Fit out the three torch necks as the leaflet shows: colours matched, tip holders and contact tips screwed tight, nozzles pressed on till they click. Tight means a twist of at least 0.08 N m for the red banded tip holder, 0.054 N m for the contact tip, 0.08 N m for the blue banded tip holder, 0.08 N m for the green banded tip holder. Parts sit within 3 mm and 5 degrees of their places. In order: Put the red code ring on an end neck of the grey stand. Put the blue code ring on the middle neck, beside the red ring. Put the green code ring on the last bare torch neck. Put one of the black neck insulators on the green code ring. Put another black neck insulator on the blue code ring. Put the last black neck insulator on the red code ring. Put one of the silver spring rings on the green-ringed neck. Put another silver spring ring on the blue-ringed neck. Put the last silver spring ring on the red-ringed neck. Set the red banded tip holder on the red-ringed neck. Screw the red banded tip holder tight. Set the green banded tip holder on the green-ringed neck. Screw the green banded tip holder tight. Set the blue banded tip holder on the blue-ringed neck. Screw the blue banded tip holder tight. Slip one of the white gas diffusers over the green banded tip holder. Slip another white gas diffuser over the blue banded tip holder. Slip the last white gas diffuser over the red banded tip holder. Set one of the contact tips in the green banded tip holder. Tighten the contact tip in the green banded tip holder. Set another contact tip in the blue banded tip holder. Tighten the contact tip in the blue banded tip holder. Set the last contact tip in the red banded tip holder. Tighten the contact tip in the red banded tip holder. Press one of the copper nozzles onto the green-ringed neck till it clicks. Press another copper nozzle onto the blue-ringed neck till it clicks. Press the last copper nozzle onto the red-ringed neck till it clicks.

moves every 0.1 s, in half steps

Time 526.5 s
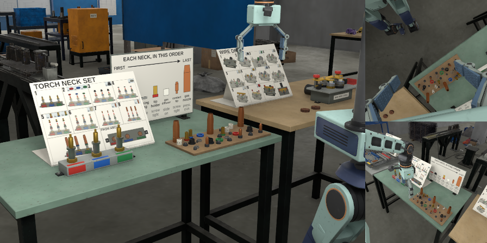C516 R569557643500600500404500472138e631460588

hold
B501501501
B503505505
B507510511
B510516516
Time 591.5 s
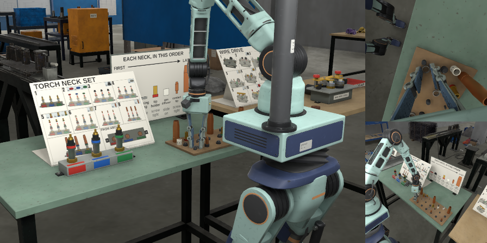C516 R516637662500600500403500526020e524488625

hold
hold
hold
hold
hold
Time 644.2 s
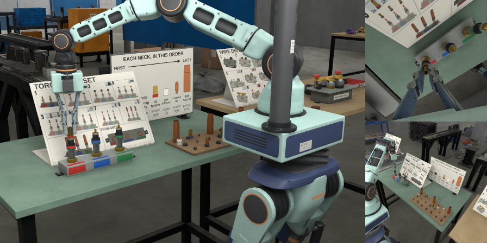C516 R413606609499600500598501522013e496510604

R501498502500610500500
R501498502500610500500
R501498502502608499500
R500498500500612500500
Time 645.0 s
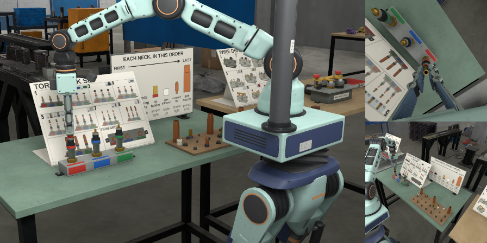C516 R412607609500600499514500401013e494509595

R501498498500608500500
R501498498500608500500
R501496498500610500500
R501496498500610500500
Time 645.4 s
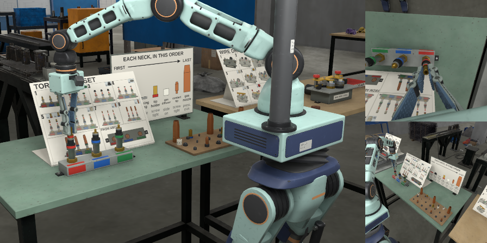C516 R413607610499600500437500422013e494509590

R501496496500610500500
R501496496500610500500
R501496496500606500500
R500496494500606500500
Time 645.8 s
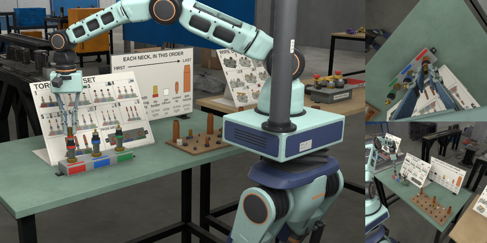C516 R413607610500600500400500493013e493510585

R500496494498610501500
R498496494498610501500
R498496494500610500500
R498496494500602500500
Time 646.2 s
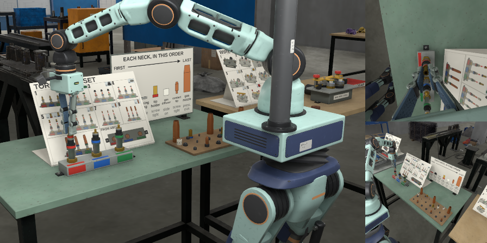C516 R413607610500600500427500569014e492512582

R501496496501564502500
hold
R503496497500504500500
hold
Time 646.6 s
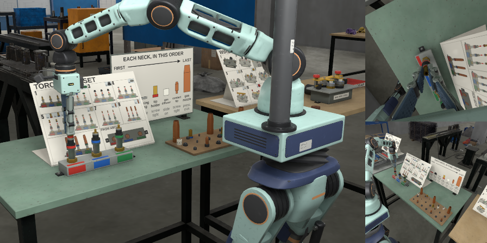C516 R412607610499600500450499586013e492512580

R502498499500500500500
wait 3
R500500500
hold
hold
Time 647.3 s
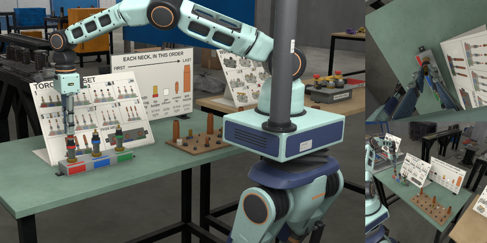C516 R412607610499600500450499586013e492512580

hold
R500500500500500500510
hold
hold
hold
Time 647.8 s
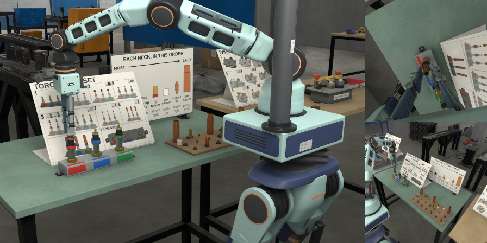C516 R412607610499600500450499586023e492512580

hold
R504492501
R509478503499498498500
R528472517499490498500
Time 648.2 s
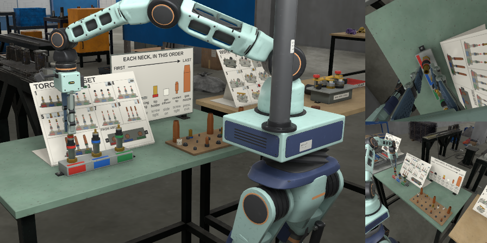C516 R413605610500600500449500586023e492510580

R553478538500482500500
R578488558500478500500
R594494570500474500500
R599502573500470500500
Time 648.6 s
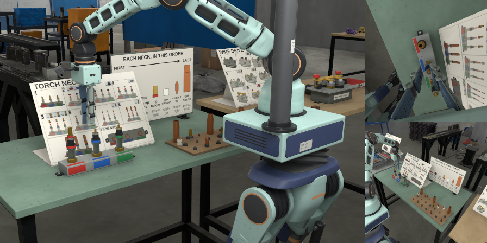C516 R429602621499600500436499577023e500497583

R604506577499468498500
R604508576499470498500
R601510574499470498500
R606514575501470498500
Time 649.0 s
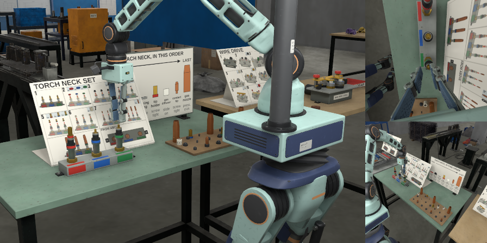C516 R452604637499600500419500559023e510486592

R601514574501470498500
R601516572499470498500
R606516575499470498500
R606518575500470500500
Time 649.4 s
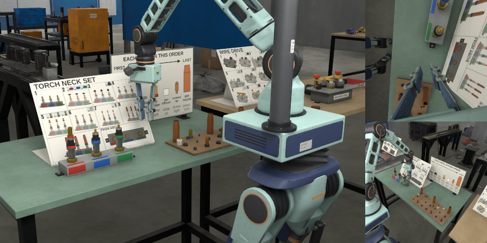C516 R474607653500600500408500540023e518481603

R604518576500468500500
R604520577502468499500
R601520574501470498500
R603522572499470498500
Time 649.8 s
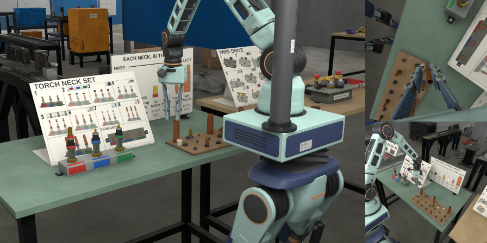C516 R496611669500600500401500517023e527479616

R603522572500470500500
R606524575500470500500
R601524572500470500500
R603528572501470498500
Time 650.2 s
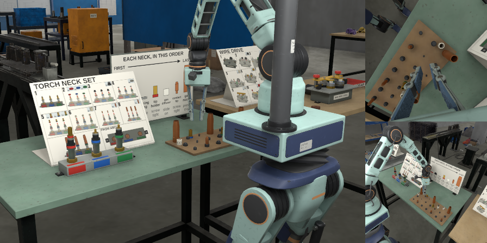C516 R519616685499600499400499494023e537481630

R603530572502470499500
R593532566500474500500e542528556
R582532557500482500500
R558526539502490499500
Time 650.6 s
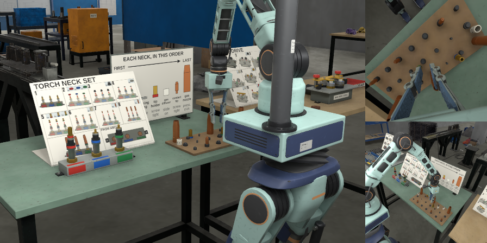C516 R539623699500600499403499475023e547488642

R531518520
R511510509
R503506503
R502504501
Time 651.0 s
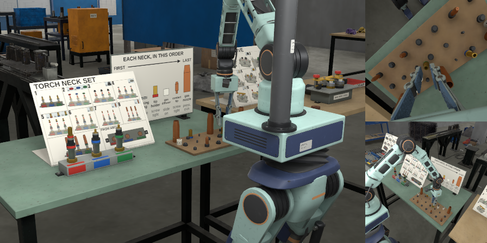C516 R543626702500600500403500474023e549490645

hold
R500500500
hold
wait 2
R498506501
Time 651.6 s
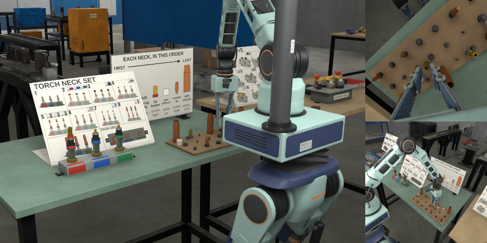C516 R543626702500600500403500474023e548490645

R498516501
R498528501
R500532500
R499524498
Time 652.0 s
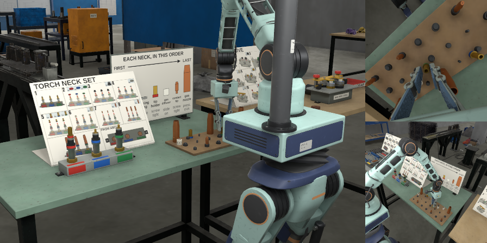C516 R543632702500600500403500474023e548493648

R500514500
R500508500
hold
hold
R500500500500500500477
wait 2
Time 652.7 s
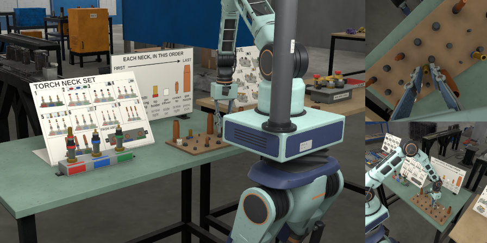C516 R543634702500600500403500474023e548494649

hold
hold
hold
hold
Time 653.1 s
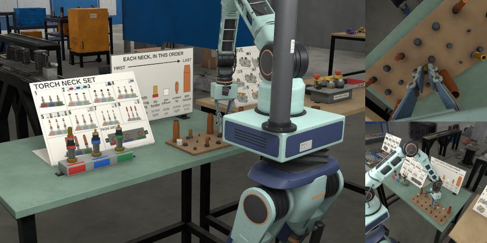C516 R543634702500600500403500474013e548494649

hold
hold
hold
R500488500
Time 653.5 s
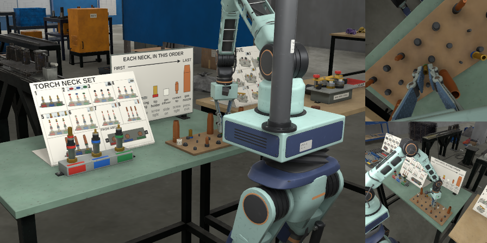C516 R543633702500600500403500474013e548494649

R497474497500498500500
R481466487500486500500
R459466473500470500500
R432464453499452498500
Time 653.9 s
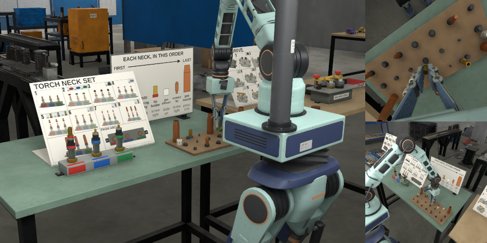C516 R537626698500600500409500460013e547489644

R413462440499442498500
R398462432500434500500
R398466430498432501500
R398468430498432501500
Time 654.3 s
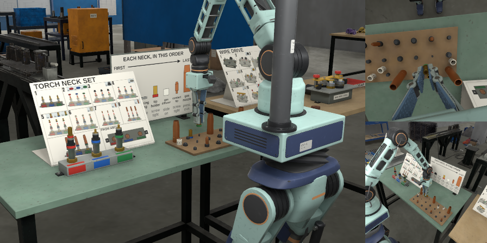C516 R516619683500600500439500421013e542482634

R396468431498432501500
R395470429500432500500
R398472430500434500500
R398472432498434501500
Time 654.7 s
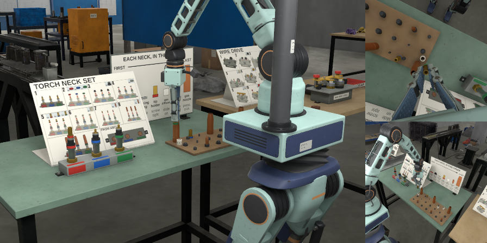C516 R493612668500600500486500401013e537479626

R395472429498432501500
R398474430500434500500
R398474430500434500500
R398476430498434501500
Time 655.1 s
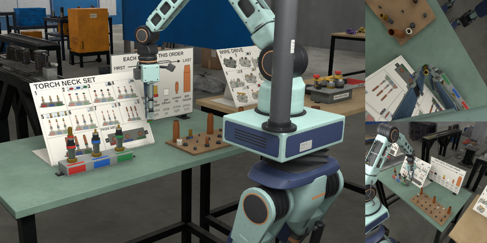C516 R470606653501600500537500407013e530480622

R400478432498436501500
R405480434499442502500
R416484442501452502500
R442490459501472502500
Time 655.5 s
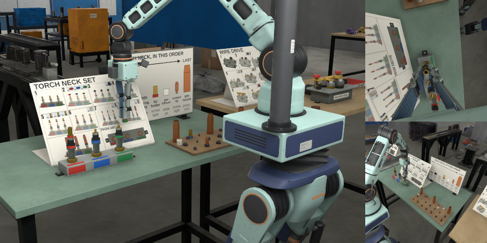C516 R451602639500600500570500429013e522485619

R466496477
R485500490
R493500496498500501500
hold
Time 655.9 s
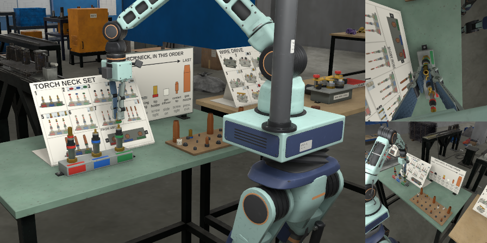C516 R448602637500600500571500430013e520486618

R500500500500500500500
hold
hold
hold
R500504500
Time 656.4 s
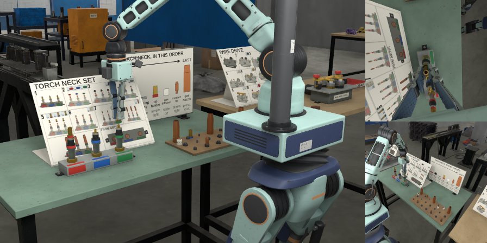C516 R448602637500600500571500430013e520486618

R500508500
R500510500
R500510500
R500510500
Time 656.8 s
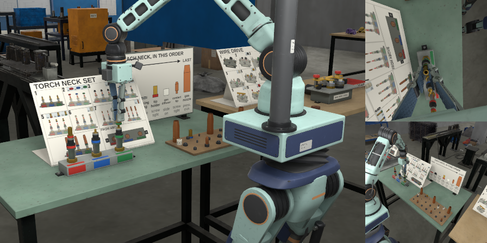C516 R448604637500600500571500430013e519487619

R500510500
R500508500
R500504500
hold
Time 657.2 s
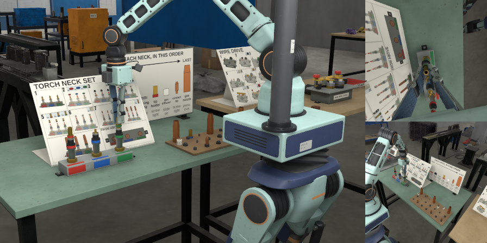C516 R448605637500600500571500430013e519488619

hold
R500502500500544500500
R500502500500590500500
R500502500500610500500
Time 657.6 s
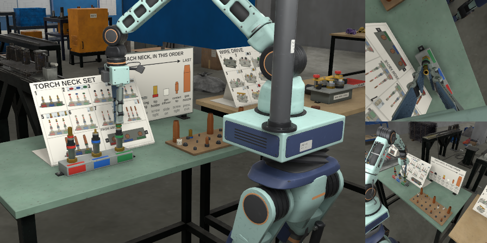C516 R448605637500600500535500406013e518487616

R500502500500608500500
R500502500500610500500
R500500500500610500500
R500500500500608500500
